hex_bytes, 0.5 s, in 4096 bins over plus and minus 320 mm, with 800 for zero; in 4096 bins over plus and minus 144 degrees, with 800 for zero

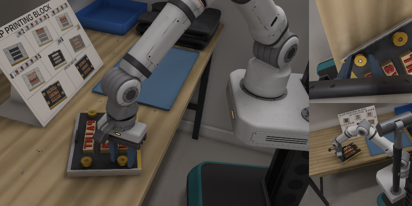R -54 613 591, 0 100 0, -93 0 38, 36. Camera 655, 3 59 81, 100 -5 0

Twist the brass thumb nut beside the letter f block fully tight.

6BD8A177D7FF8007C1AB9
